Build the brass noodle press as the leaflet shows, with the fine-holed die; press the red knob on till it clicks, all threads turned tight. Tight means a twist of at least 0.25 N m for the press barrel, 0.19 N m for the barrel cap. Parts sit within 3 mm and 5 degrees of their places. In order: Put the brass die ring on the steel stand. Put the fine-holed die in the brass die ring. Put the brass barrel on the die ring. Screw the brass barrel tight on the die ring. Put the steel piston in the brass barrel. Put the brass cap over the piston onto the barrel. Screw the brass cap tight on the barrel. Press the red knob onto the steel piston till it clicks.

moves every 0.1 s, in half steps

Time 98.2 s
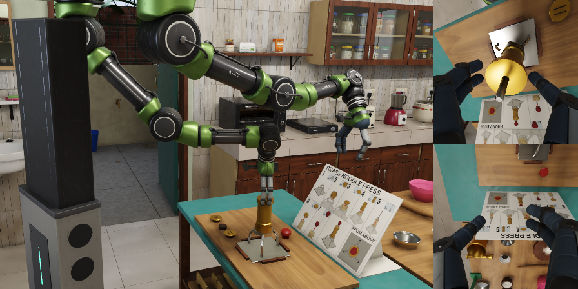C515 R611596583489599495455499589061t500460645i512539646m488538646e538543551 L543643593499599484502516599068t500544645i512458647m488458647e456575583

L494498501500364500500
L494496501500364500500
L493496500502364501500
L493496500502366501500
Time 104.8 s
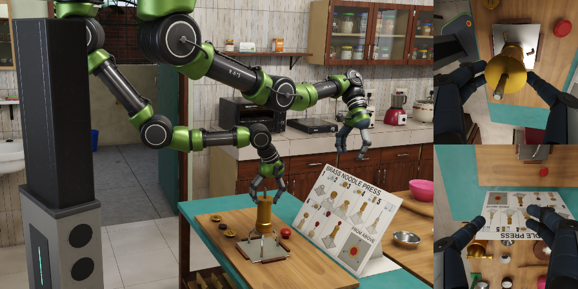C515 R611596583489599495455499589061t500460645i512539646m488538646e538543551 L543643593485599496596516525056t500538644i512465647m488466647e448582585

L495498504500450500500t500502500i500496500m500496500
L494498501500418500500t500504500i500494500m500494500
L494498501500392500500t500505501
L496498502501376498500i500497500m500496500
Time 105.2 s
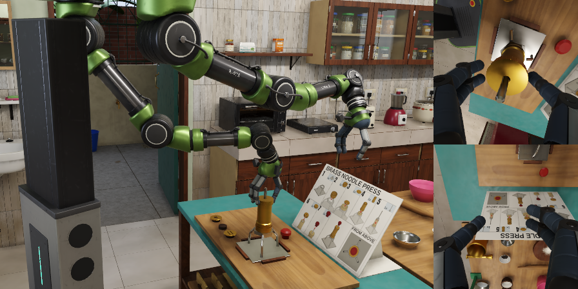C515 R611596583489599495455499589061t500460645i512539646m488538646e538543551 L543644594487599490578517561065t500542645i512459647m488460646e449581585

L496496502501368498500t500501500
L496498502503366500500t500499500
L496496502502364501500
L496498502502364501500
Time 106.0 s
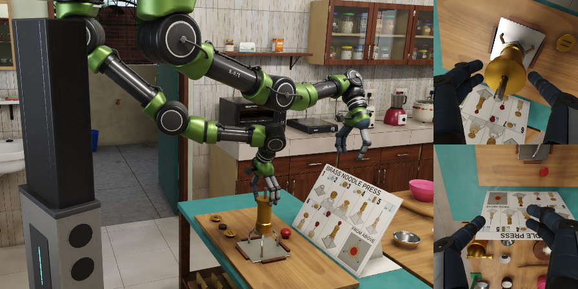C515 R611596583489599495455499589061t500460645i512539646m488538646e538543551 L543643593511599487438516576067t500543645i512458647m488458646e462569584

L493496500502366501500
L494498498500364500500
L494498498499364502500
L494496498499364502500
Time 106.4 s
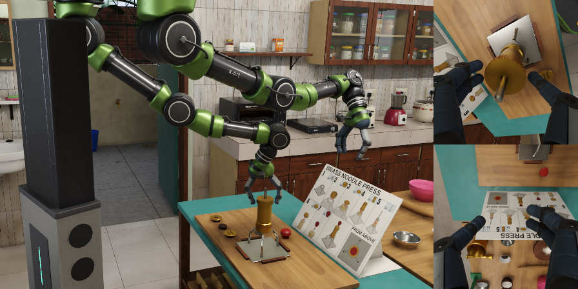C515 R611596583489599495455499589061t500460645i512539646m488538646e538543551 L543644593516599499402516508067t500543645i512458647m488458646e467563587

L494496498499364502500
L494496498500364500500
L494496498500364500500
L494498498500364500500
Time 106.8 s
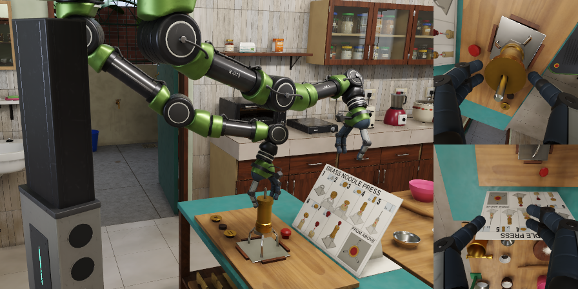C515 R611596583489599495455499589061t500460645i512539646m488538646e538543551 L543643593512599511426516435067t500543645i512458647m488458646e465565590

L497498498498364499500
L497498498498364499500
L497498498498376499500
L496498499498394499500
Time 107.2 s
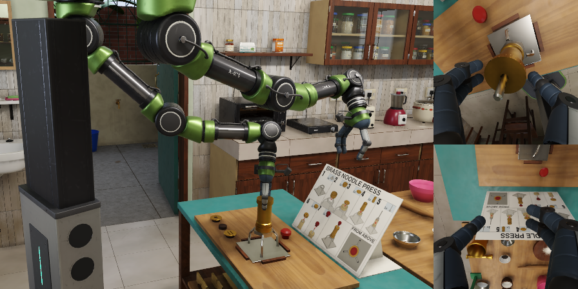C515 R611596583489599495455499589061t500460645i512539646m488538646e538543551 L543643593502599516486516402067t500543645i512458647m488458646e458573590

L496498499498426499500
L497498500498458499500
hold
L497498500
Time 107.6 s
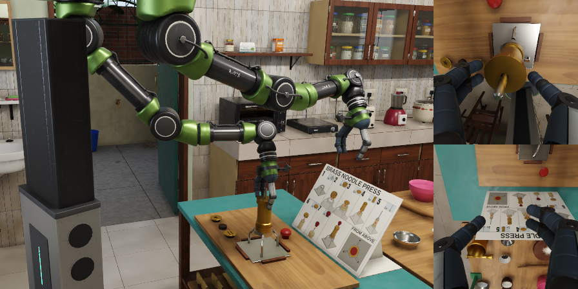C515 R611596583489599495455499589061t500460645i512539646m488538646e538543551 L543643593496599515527515405067t500543645i512458647m488458646e455576590

L496498499
hold
Lt500496500i500504500m500504500
Lt500495500i500505500m500505500
Lt500495500i500505500m500505500
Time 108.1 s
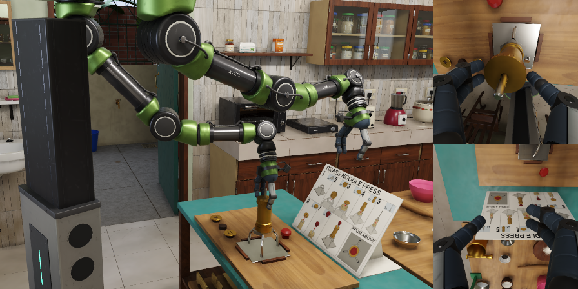C515 R611596583489599495455499589061t500460645i512539646m488538646e538543551 L543643593496599515527515405062t500540645i512461647m488461646e454576590

Lt500495500i500505500m500505500
L497498500500504500500t500495500i500505500m500505500
L497498500500516500500t500499500i500501500m500505500
L496498499500534500500t500501500m500505500
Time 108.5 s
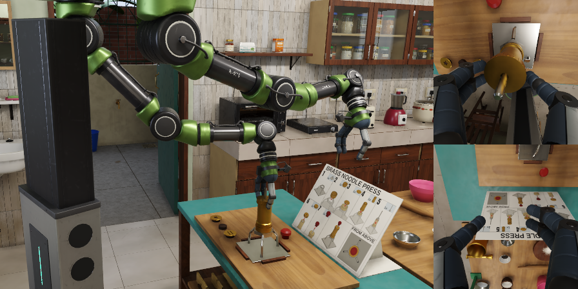C515 R611596583489599495455499589061t500460645i512539646m488538646e538543551 L543643593496599515525516404055t500537646i512464647m488466647e455576590

L494498501500566500500t500494499i500505499
L494498501500594500500t500486497i500510498m500508498
L494498501500618500500t500481496i500514498m500511498
L494496501500628500500m500511498
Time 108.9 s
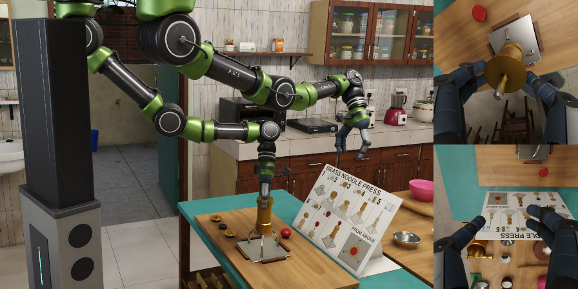C515 R611596583489599495455499589061t500460645i512539646m488538646e538543551 L543644593502599516487516402053t500536645i512465646m488467646e459572591

L494496501500634500500i500514498m500512498
L494496501499636502500i500515497
L494496501499636502500
L493496500502636501500
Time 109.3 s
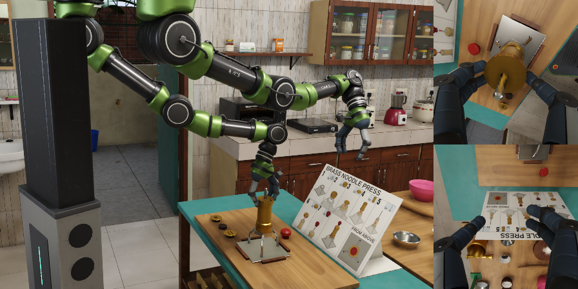C515 R611596583489599495455499589061t500460645i512539646m488538646e538543551 L543644594514599508416516448052t500535645i512465646m488467646e466564589

L493496500502636501500
L493496500502638501500
L494496501502638501500
L494496501502638501500
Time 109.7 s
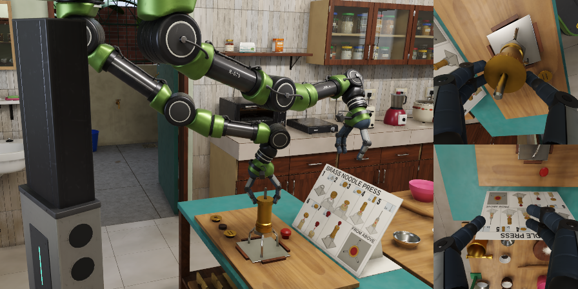C515 R611596583489599495455499589061t500460645i512539646m488538646e538543551 L543644594516599496405516525052t500535645i512465647m488467646e467563586

L494496501502636501500
L496498502502636501500
L496498502501638498500
L496498502501638498500
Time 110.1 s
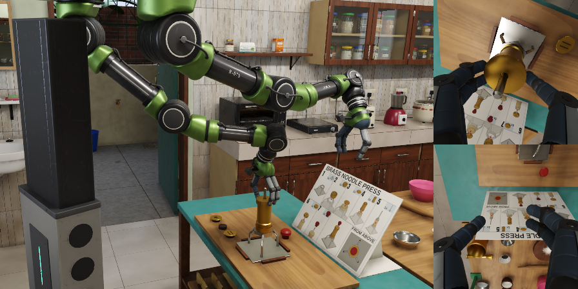C515 R611596583489599495455499589061t500460645i512539646m488538646e538543551 L543644594507599485451516586052t500535645i512465647m488467646e462569584

L496498502501638498500
L497498500501636498500
L497498500501636498500
L497498500501636498500
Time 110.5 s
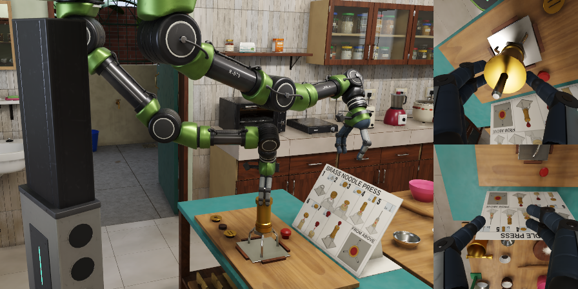C515 R611596583489599495455499589061t500460645i512539646m488538646e538543551 L543644593496599484519517597052t500535645i512465647m488467646e454577583

L497498500501638498500
L498498499500634497500
L498498499500616497500
L497498500500592497500
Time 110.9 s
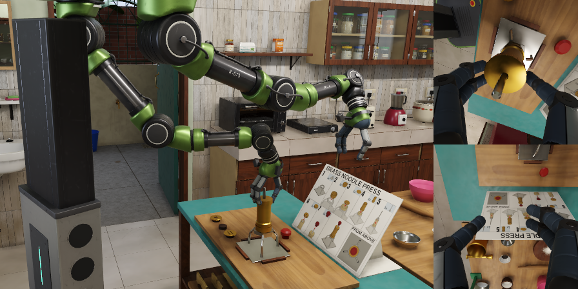C515 R611596583489599495455499589061t500460645i512539646m488538646e538543551 L543644593485599493586516548052t500535645i512465647m488467646e449581585

L497498500500558497500
hold
hold
hold
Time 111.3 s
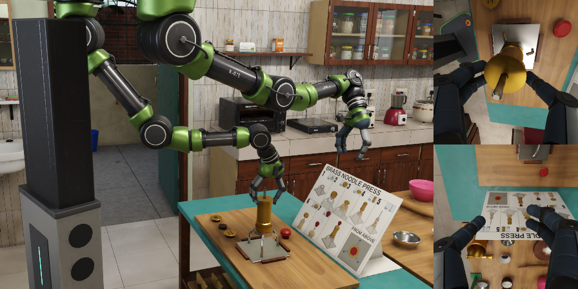C515 R611596583489599495455499589061t500460645i512539646m488538646e538543551 L543644593485599497596515525052t500535645i512465647m488467646e448582585

hold
Lt500487497i500511498m500509498
Lt500496500i500504500m500503500
L496496502500486500500t500501500i500499500m500499500
L495496504500464500500t500502500i500498500m500498500
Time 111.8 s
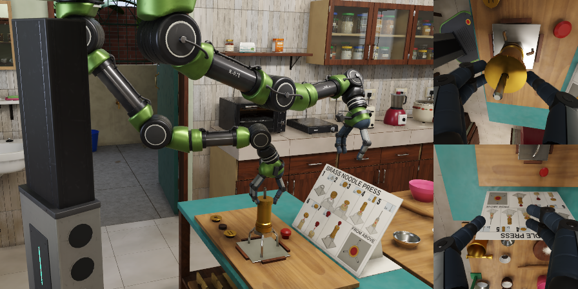C515 R611596583489599495455499589061t500460645i512539646m488538646e538543551 L543644593485599496595515528055t500538645i512464647m488466647e448582585

L495498504500432500500t500502500i500496500m500497500
L493498502500404500500t500503500i500495500m500496500
L493498502500384500500t500504500i500495500m500493500
L496498502500372500500t500505500i500497500
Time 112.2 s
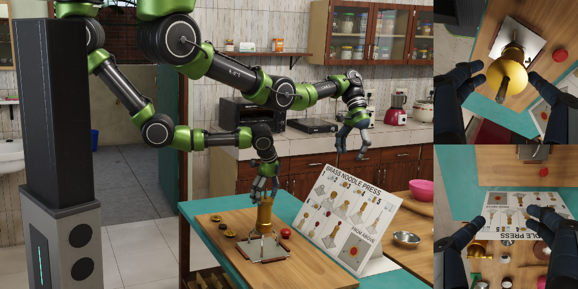C515 R611596583489599495455499589061t500460645i512539646m488538646e538543551 L543644594489599488565516574065t500542645i512459647m488461647e450581584

L496498502500366500500
L496498502503364500500t500501500
L494496501503364500500t500499500
L494496501503364500500
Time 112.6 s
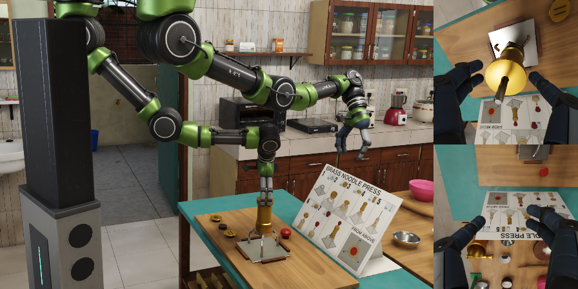C515 R611596583489599495455499589061t500460645i512539646m488538646e538543551 L543644594501599484492516598068t500544645i512458647m488459647e456575583

L494496501500364500500
L494498501500364500500
L493498500500366500500
L493498500502366501500
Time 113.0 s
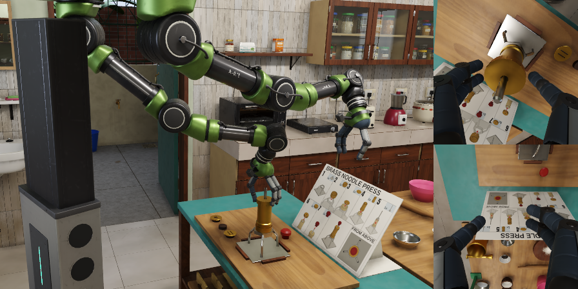C515 R611596583489599495455499589061t500460645i512539646m488538646e538543551 L543644593513599490423517562068t500543645i512458647m488459647e463568584

L494496498500366503500
L494494498499364502500
L494496498500364500500
L493496500500364500500
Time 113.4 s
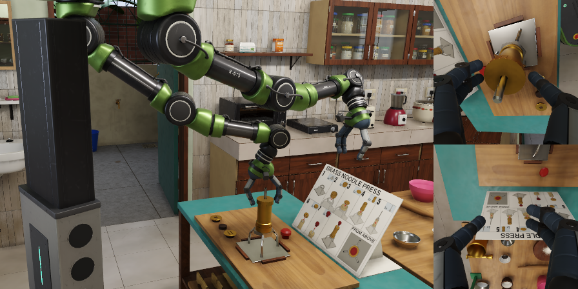C515 R611596583489599495455499589061t500460645i512539646m488538646e538543551 L543644593516599500401516498068t500543645i512458647m488459647e467562587

L494496498500364500500
L494496498499364502500
L494498498497364500500
L497498498498364499500
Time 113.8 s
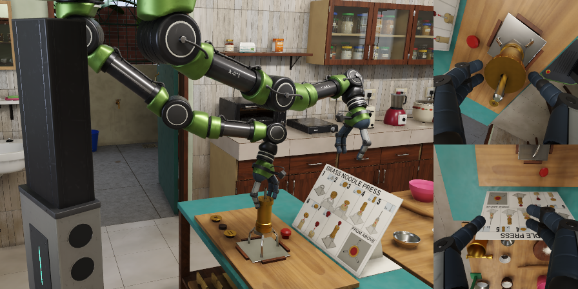C515 R611596583489599495455499589061t500460645i512539646m488538646e538543551 L543644593510599513441516421068t500543645i512458647m488459647e464566590

L497498498498364499500
L497496498498368499500
L497496498497386500500
L497498498497408500500
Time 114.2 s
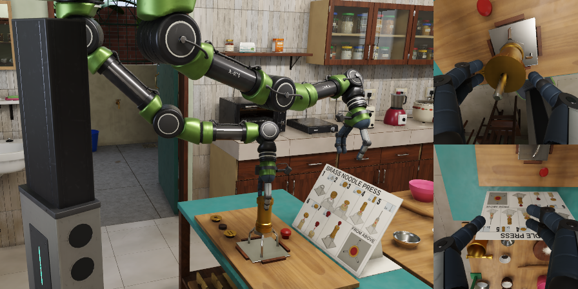C515 R611596583489599495455499589061t500460645i512539646m488538646e538543551 L543643593500599516503516401068t500543645i512458647m488459647e457574590

L497498500500442500500
L496500499
hold
L496498499
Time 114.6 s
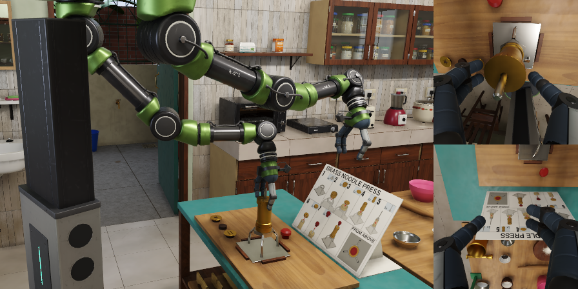C515 R611596583489599495455499589061t500460645i512539646m488538646e538543551 L543644593495599515528516405068t500543645i512458647m488459647e455576590

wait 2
Lt500495500i500505500m500505500
hold
Lt500495500i500505500m500505500
L497498500500502500500t500495500i500505500m500505500
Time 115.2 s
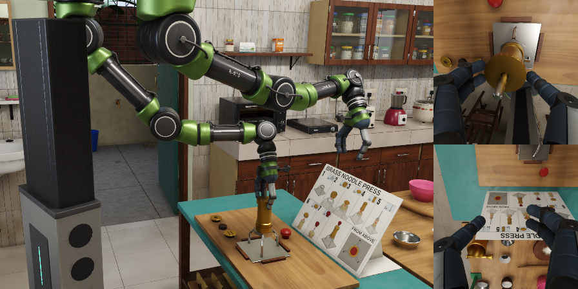C515 R611596583489599495455499589061t500460645i512539646m488538646e538543551 L543643593495599515527516405060t500539645i512462647m488462647e455576590

L496498499498516499500t500495500i500505500m500505500
L496498499498534499500t500499500i500500499m500505500
L496498499500564500500t500499500i500501500m500501500
L494498501500590500500t500494499i500505499m500503499
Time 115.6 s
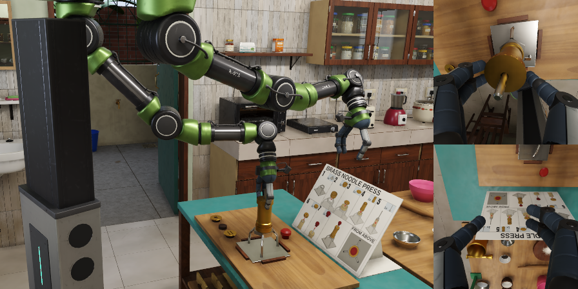C515 R611596583489599495455499589061t500460645i512539646m488538646e538543551 L543644593498599515516516402056t500537645i512463647m488466647e456575590

L494498501500612500500t500489498i500509499m500507499
L493498500500624500500t500487498i500511499m500509499
L493496500500628500500
L493496500499630502500t500488498m500510498
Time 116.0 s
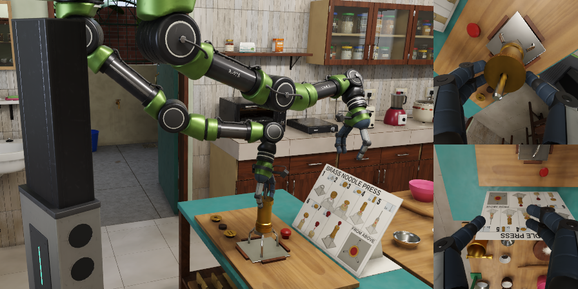C515 R611596583489599495455499589061t500460645i512539646m488538646e538543551 L543644593509599513445516418053t500535645i512464647m488466647e462568590

L494496501499630502500i500511498
L494496501500630503500
L493496500502630501500
L493496500502632501500
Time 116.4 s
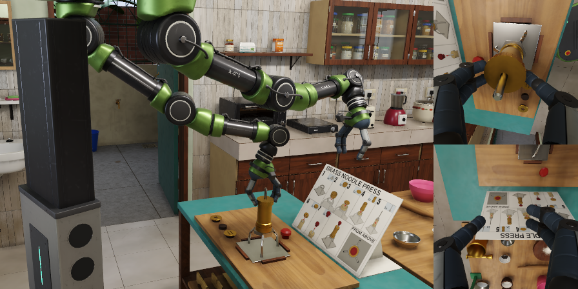C515 R611596583489599495455499589061t500460645i512539646m488538646e538543551 L543644594516599503404516479052t500535645i512465647m488466646e467562588

L494498501500632500500
L493498502500628500500
L493498502502612501500
L493498502503592500500
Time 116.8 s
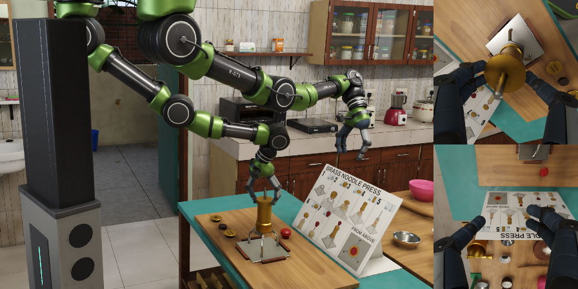C515 R611596583489599495455499589061t500460645i512539646m488538646e538543551 L543644594513599491415516549052t500535645i512464647m488466646e466565586

L494498501503572500500
L494498501501558498500
L494498501501552498500
L496498502501548498500
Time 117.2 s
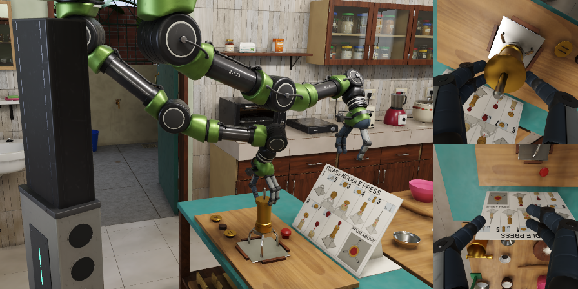C515 R611596583489599495455499589061t500460645i512539646m488538646e538543551 L543644594509599487440516578052t500535645i512464647m488466646e463569584

L496498502501548498500
L497498500501548498500
L497498500501548498500
L497498500501548498500
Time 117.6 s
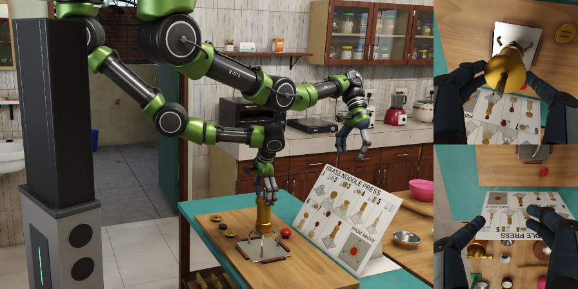C515 R611596583489599495455499589061t500460645i512539646m488538646e538543551 L543644594505599485464516592052t500535645i512465647m488466646e460571584

L496498502501548498500
L496498502501548498500
L497498500500548500500
L497498500500548500500
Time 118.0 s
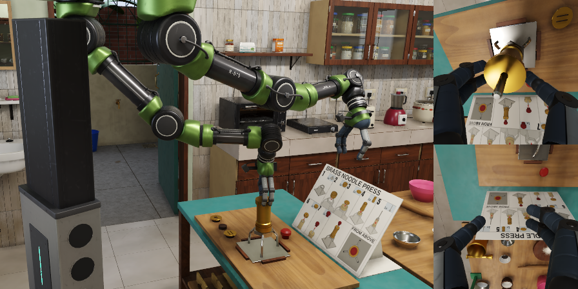C515 R611596583489599495455499589061t500460645i512539646m488538646e538543551 L543644594501599484491516598052t500535645i512464647m488466646e457574583

L497498500501548498500
L497498500500546497500
L497498500500538497500
L497498500500528497500
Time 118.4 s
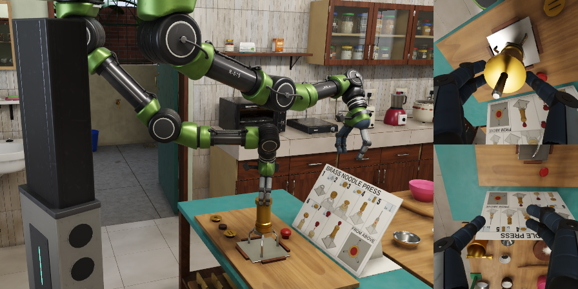C515 R611596583489599495455499589061t500460645i512539646m488538646e538543551 L543644594497599485517516597053t500535645i512465647m488466646e455576583

L496498499500498500500
hold
hold
hold
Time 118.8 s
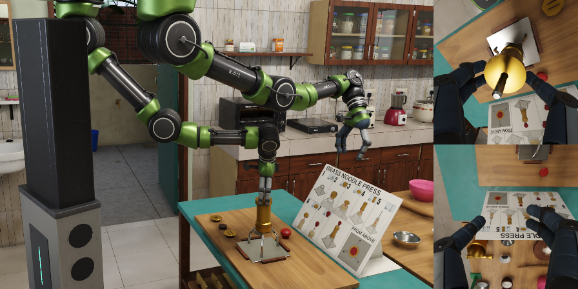C515 R611596583489599495455499589061t500460645i512539646m488538646e538543551 L543644594496599485516515598053t500535645i512465647m488466646e455576583

hold
Rt500499500i500501500m500502500 Lt500489499i500509499m500509499
L494496501t500495500i500504500m500504500
L494486501t500501500i500499500m500499500
L494472501t500501500i500498500m500498500
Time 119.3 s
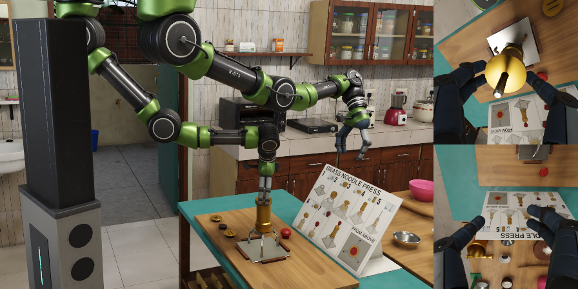C515 R611596583489599495455499589063t500459645i512539646m488540646e538543551 L543643594496599485516515598056t500537645i512464647m488465647e455576583

L496446502500498497500t500502500i500497500m500497500
L492424507t500503500i500496500m500496500
L484406525500492493500t500507500i500493500m500492500
R493500500 L470398550500486490500
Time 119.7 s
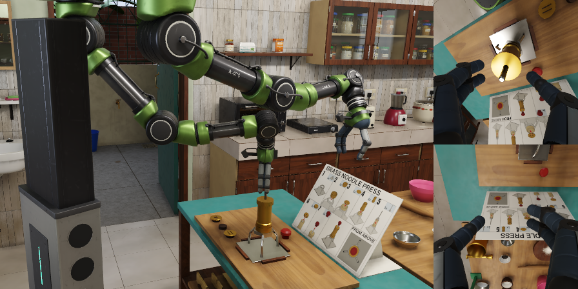C515 R611596583489599495455499589063t500459645i512540646m488540646e538543551 L542630596500599485514515598066t500542645i512459647m488459647e453578584

R483510510501494498500 L453414580501480486500t500505500m500495500
R467524521501488496500 L438438603502476484500
R447546538502480494500 L428468621503476482500
R431564553502478494500 L424490628503476482500
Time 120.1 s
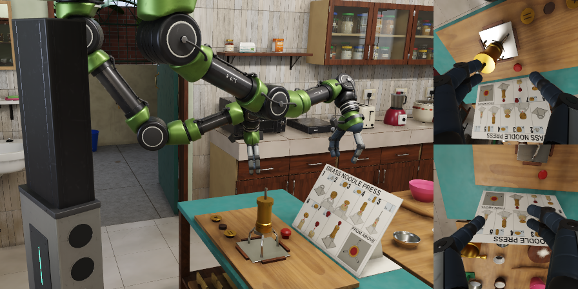C515 R606601587491599495448499585063t500459645i512540646m488540646e534549552 L532620614511598487502513599072t500545645i512456647m488456647e444584589

R414584566504474495500 L424508628503476482500
R405594574504474495500 L427520628505476484500
R400602578504474495500 L428530626506476482500
R399602579505474494500 L429536622508476483500
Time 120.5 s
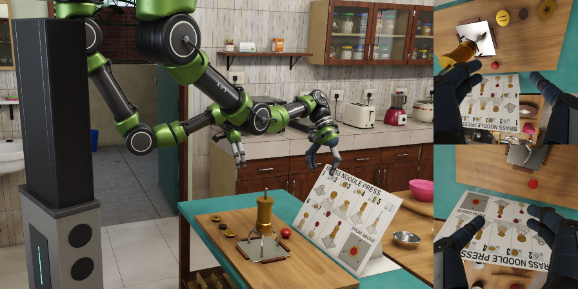C515 R591618600495600496436500576063t500459645i512540646m488540646e522562554 L520624636523597491489512599072t500545645i512456647m488456647e432591595

R399604579505474494500 L436536607506476485500
R400600578505472494500 L446534589505478486500
R410590568506474495500 L461526566506482489500
R423578557505476496500 L473518543506486489500
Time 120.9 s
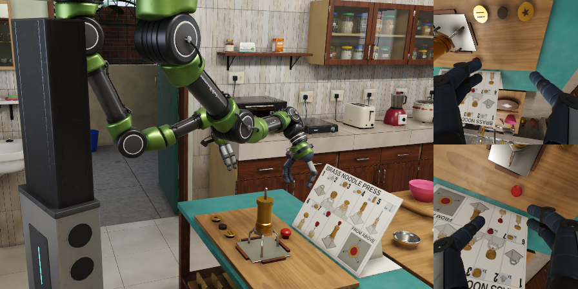C515 R575635613499600498424500565063t500459645i512540646m488540646e510569557 L512629651531595497478510597072t500545645i512456647m488456647e423594598

R445556541505480496500 L484508521
R463538527504484498500
R479520512
R489508504
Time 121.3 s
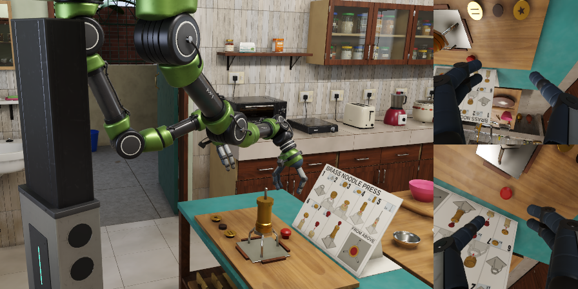C515 R568642618500600500419500559063t500459645i512540646m488540646e506571558 L511630653534594499475509596072t500545645i512456647m488456647e421595597

hold
hold
hold
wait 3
R501498496 L502500497
